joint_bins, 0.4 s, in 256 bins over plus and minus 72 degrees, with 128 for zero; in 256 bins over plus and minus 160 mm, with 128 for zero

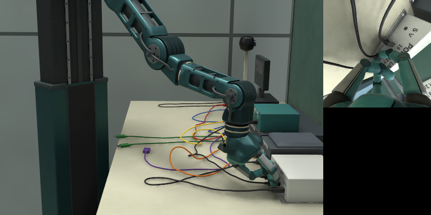R joints -1 40 40 -2 -80 -44, 640 71 28, 44 43 -79, 54 57 61, 20, tips 0 29 105, 12 7 149, -11 6 149. Torso joints 790. Base. Camera 1222 -899 480, -69 69 -23, 71 71 1

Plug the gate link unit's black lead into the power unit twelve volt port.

128 128 129 128 128 128 46 128 128 126 145 137 134 111 138 134 128 128 128 128
